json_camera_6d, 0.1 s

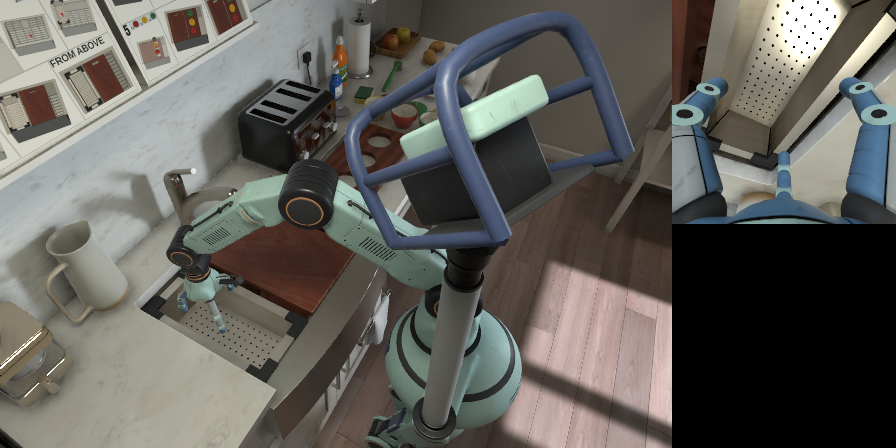R -329 222 1178, 2 68 73, -50 64 -59, 133, tips 0 -75 146, 64 37 147, -64 37 146. Base. Camera 1299, -1 -69 -73
{"arm": {"position": [-0.329, 0.222, 1.178], "rotation": [0.869, 0.352, -0.349, -0.495, 0.640, -0.587], "gripper": 0.133, "thumb": [0.000, -0.075, 0.146], "index": [0.064, 0.037, 0.147], "middle": [-0.064, 0.037, 0.146]}, "base": [0.000, 0.000, 0.000]}

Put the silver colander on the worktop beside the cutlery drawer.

{"arm": {"position": [-0.329, 0.247, 1.204], "rotation": [0.869, 0.353, -0.348, -0.495, 0.640, -0.587], "gripper": 0.133, "thumb": [0.000, -0.075, 0.146], "index": [0.065, 0.037, 0.146], "middle": [-0.065, 0.038, 0.146]}, "base": [0.000, 0.000, 0.000]}
